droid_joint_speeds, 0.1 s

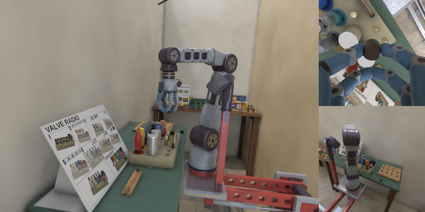R joints -42 -20 114 0 87 -101, 518 179 237, 0 -1 -100, -80 60 0, 17, tips 19 -16 145, 18 17 146, -18 5 140, -18 -4 140. Torso joints 217. Base. Camera 410 1128 426, 15 -97 -18, -99 -16 4

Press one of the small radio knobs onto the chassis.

[-0.19, -0.01, 0.43, 0.02, -0.45, -1.13, 0.98, 0.000, 0.000, 0.000, 0.000, 0.000, 0.000, 0.000, 0.000, 0.000, 0.000, 0.000, 0.000, 0.000, 0.000, 0.000, 0.00]
